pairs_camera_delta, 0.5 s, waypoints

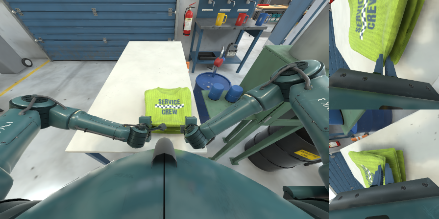R 121 81 589, 6 -8 100, 0 100 8, 6. L -80 79 590, 7 -8 99, -2 100 8, 7. Base. Head 0 50. Camera 1388, 0 -64 -77

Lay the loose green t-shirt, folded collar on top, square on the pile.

R: position x=+0 y=+5 z=-1 rotation rx=+0.0 ry=+0.0 rz=-0.1 grip=-2 | L: position x=+0 y=+5 z=-1 rotation rx=+0.0 ry=+0.1 rz=+0.0 grip=-1 | base forward=+0 left=+0 turn_left=+0.0
